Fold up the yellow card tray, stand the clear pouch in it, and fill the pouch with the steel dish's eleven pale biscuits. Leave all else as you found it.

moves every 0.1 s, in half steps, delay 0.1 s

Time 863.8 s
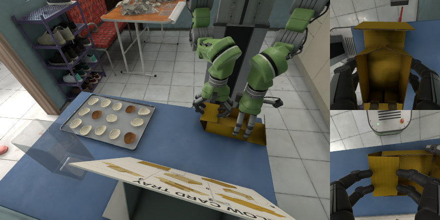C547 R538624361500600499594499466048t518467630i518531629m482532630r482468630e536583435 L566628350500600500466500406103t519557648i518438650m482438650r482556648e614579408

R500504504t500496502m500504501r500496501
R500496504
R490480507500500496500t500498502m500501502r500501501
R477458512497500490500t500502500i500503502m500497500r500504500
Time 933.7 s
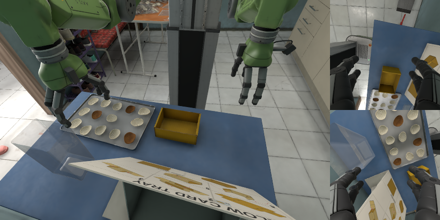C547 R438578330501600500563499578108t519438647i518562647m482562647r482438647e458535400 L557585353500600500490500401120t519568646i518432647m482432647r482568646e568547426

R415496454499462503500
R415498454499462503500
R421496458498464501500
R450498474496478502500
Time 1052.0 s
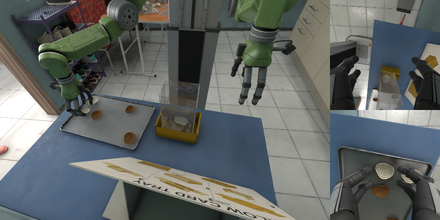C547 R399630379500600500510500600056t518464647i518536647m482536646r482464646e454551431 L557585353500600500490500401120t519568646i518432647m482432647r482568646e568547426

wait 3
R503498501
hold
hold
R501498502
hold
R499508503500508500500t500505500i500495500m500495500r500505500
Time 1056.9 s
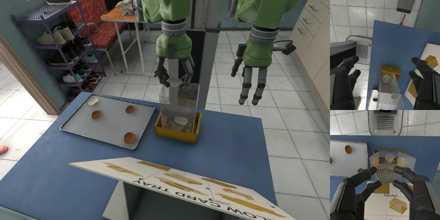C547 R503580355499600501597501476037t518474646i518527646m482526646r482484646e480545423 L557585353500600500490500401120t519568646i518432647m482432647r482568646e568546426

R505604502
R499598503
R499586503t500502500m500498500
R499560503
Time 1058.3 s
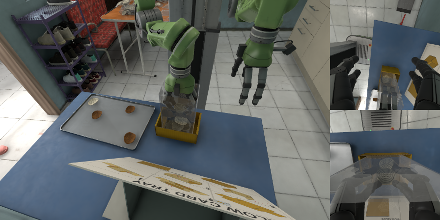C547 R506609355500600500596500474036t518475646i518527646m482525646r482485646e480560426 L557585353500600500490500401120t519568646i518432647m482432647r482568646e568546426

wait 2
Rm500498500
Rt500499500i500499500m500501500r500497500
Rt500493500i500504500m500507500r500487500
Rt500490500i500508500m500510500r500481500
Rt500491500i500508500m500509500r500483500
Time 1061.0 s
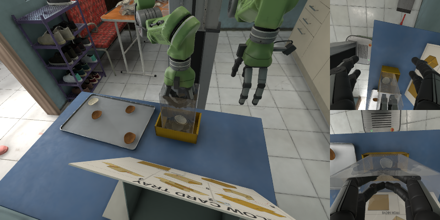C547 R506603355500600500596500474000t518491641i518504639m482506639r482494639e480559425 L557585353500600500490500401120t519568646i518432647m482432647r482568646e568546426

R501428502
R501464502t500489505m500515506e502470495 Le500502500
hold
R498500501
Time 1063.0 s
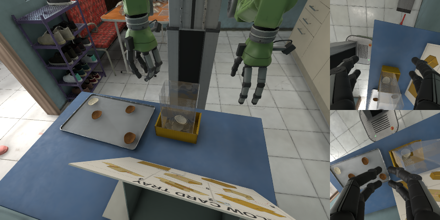C547 R476579367501600499579499439011t518487647i518514647m482514646r482485646e473544438 L557585354500600500490500401120t519568646i518432647m482432647r482568646e568546426

R391550546502538504500t501500500i500499500m500499500r500501500
R393556545502536504500t500498501i500502501
R393560545501534502500r500497502
R394562544501534502500m500502501
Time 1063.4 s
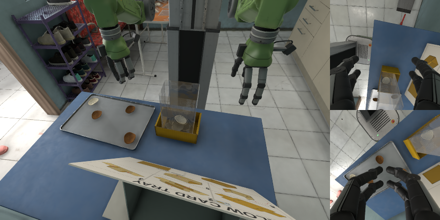C547 R453589376501600500560499420008t519488646i518511646m482512646r482488646e472551446 L557585353500600500490500401120t519568646i518432647m482432647r482568646e568546426

R394562544499536503500
R394560544499536503500
R394560544500536504500
R396562543502534504500
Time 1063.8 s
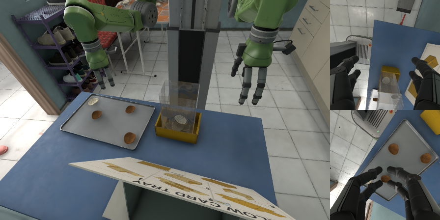C547 R431602385501600499538499408009t518487647i518512646m482513646r482487647e472558448 L557585353500600500490500401120t519568646i518432647m482432647r482568646e568547426

R396562543501534502500
R396564543499536503500
R403568540500534504500
R433574528500524504500
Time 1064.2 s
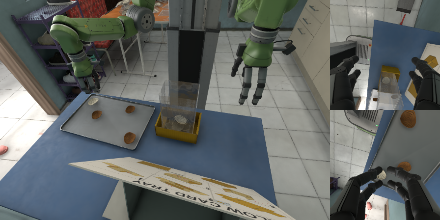C547 R410616394501600500514500401009t518487647i518512646m482513646r482487647e469561444 L557585353500600500490500401120t519568646i518432647m482432647r482568646e568546426

R465572516
R488550507499504503500
R497524504
R501508502
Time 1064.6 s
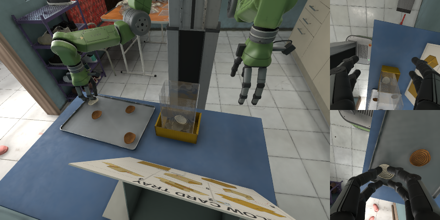C547 R403628397500600500506500400009t518487647i518512646m482513646r482487647e465563442 L557585353500600500490500401120t519568646i518432647m482432647r482568646e568547426

hold
hold
hold
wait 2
R503498501
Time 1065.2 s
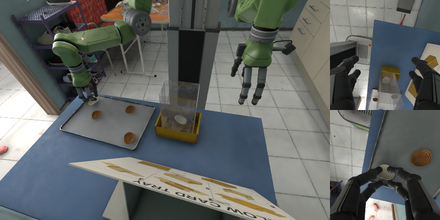C547 R403629397500600500506500400009t518487647i518512646m482513646r482487647e465563442 L557585353500600500490500401120t519568646i518432647m482432647r482568646e568546426

hold
hold
hold
R501512502
R501522502
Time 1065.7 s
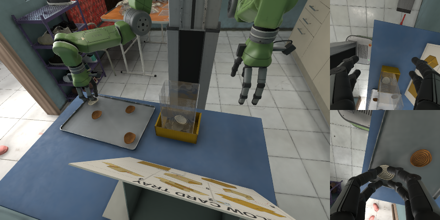C547 R403629397500600500506500400009t518487647i518512646m482513646r482487647e465563442 L557585353500600500490500401120t519568646i518432647m482432647r482568646e568546426

R503518501
hold
R509502495
R516502492i500502501
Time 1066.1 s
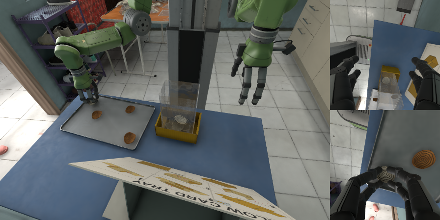C547 R403632397500600500506500400008t518487647i518512646m482513646r482487647e465563442 L557585353500600500490500401120t519568646i518432647m482432647r482568646e568546426

R520502487
R520502487i500503501
R514502493i500503502r500501500
R506498499i500501500
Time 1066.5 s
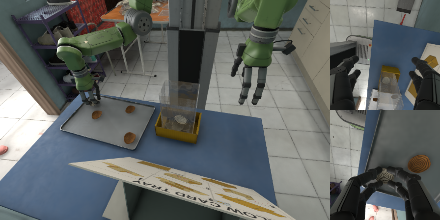C547 R406632394499600500506500400009t518487647i518513646m482513646r482487646e466563443 L557585353500600500490500401120t519568646i518432647m482432647r482568646e568547426

R503488501
R501480502
R501484502
R500492500r500499500
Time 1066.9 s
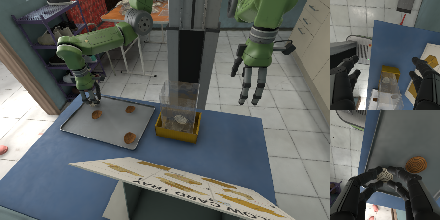C547 R407630394500600500506500400010t518487647i518513646m482513646r482488646e467563443 L557585353500600500490500401120t519568646i518432647m482432647r482568646e568546426

hold
hold
R501498502500476500500t500497500i500503500m500503500r500497500
R501496502500450500500t500491500i500508500m500509500r500492500
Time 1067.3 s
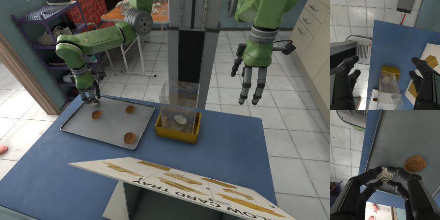C547 R407629394500600500506500400010t518487647i518513646m482513646r482487646e467563443 L557585353500600500490500401120t519568646i518432647m482432647r482568646e568546426

R501496502500440500500t500486500i500513500m500514500r500487500
R501496502500440500500t500485500i500515500m500516500r500484500
R501496502500440500500
R501496502500440500500
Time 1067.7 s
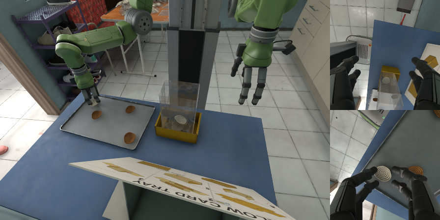C547 R407629394500600500544500410036t518473647i518525646m482525647r482475647e467563443 L557585353500600500490500401120t519568646i518432647m482432647r482568646e568546426

R502498504500442500500
R501498502500446500500
R501504502500464500500
R501508502
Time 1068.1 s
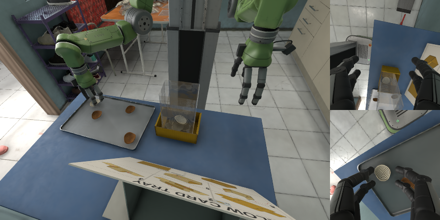C547 R407628394500600500577500436046t518469647i518531646m482532646r482468647e467562443 L557585353500600500490500401120t519568646i518432647m482432647r482568646e568546426

R503506501
hold
hold
hold
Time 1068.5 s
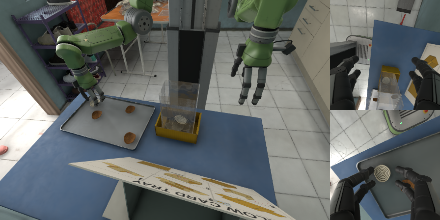C547 R407630394500600500580500441047t518469647i518531646m482532646r482468647e467562443 L557585353500600500490500401120t519568646i518432647m482432647r482568646e568546426

R496518505t500505500i500495500m500495500r500505500
R490534507
R494526505t500505500m500495500r500505500
Rt500505500i500495500m500495500r500505500
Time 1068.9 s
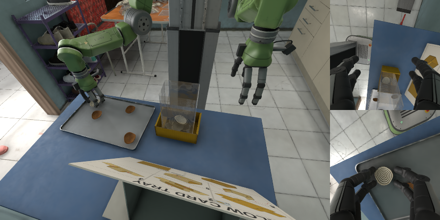C547 R406634394500600500580500441038t518473647i518527646m482528646r482472646e466563442 L557585353500600500490500401120t519568646i518432647m482432647r482568646e568546426

R502500504t500505500m500495500r500505500
R502500504t500505500i500495500m500495500r500505500
Rt500501500i500496500m500499500r500505500
Ri500500501m500501500r500505500
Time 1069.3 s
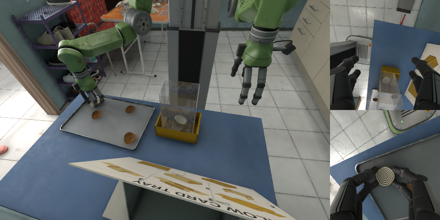C547 R406634394500600500580500440031t518477647i518524646m482524647r482477646e466563442 L557585353500600500490500401120t519568646i518432647m482432647r482568646e568546426

Rt500503499i500497499m500496499r500503499
R501498502t500504499m500495499r500502499
R501486502
R503468501
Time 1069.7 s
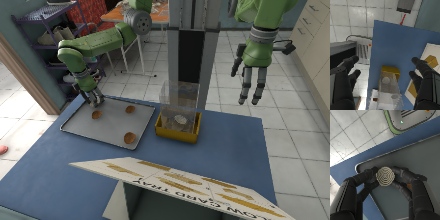C547 R406634395500600500580500440029t518478647i518523647m482524647r482478646e466563442 L557585353500600500490500401120t519568646i518432647m482432647r482568646e568547426

R515436494500498500500
R535414489500496500500
R562410476500492500500
R587420468500490500500
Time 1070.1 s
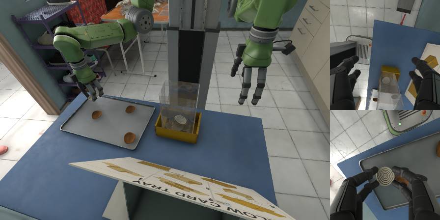C547 R410620393499600499581500442029t518478647i518523646m482523647r482478646e468561444 L557585353500600500490500401120t519568646i518432647m482432647r482568646e568546426

R600428463502490499500
R604432461501488497500
R603432459501488497500
R603432459499488498500
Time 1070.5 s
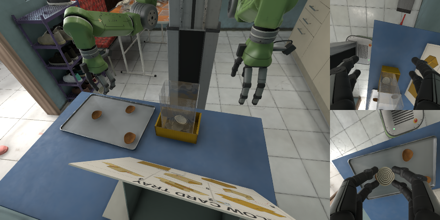C547 R431605385499600500586501449029t518478647i518523646m482523647r482478646e472559448 L557585353500600500490500401120t519568646i518432647m482432647r482568646e568546426

R604432461499488498500
R604434461501488497500
R606432460501490497500
R604434461500490496500
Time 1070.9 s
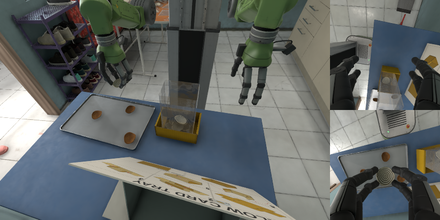C547 R452591376498600500590501456029t518478647i518523646m482523647r482478646e472555447 L557585353500600500490500401120t519568646i518432647m482432647r482568646e568546426

R606438460500488496500
R607448459499488498500
R607464462499488498500
R603478464499490498500
